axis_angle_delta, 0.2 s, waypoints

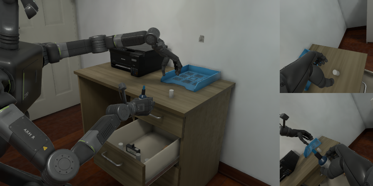R 566 136 418, 0 97 -25, 100 0 0, 31, tips 15 24 124, 21 70 125, 4 69 125, -13 66 121, -28 66 109. L 724 324 487, -1 -1 -100, -99 -15 1, 60, tips 15 -9 125, 21 -84 125, 4 -84 126, -12 -85 122, -28 -87 109. Camera 527 -878 884, 2 92 -39, 100 -2 0

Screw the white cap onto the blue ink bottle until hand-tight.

right position: 0.0 0.0 0.1; gripper: 1.6; thumb: 0.0 2.1 -0.6; index: 0.0 -1.2 -0.3; middle: 0.0 -0.6 -0.2; ring: 0.0 -0.2 -0.1; little: 0.0 0.0 0.0
left position: 1.1 1.2 -3.8; rotation: 0.28 -0.28 0.92 1.6; thumb: 0.0 0.0 0.0; index: 0.0 0.0 0.0; middle: 0.0 0.0 0.0; ring: 0.0 0.0 0.0; little: 0.0 0.0 0.0
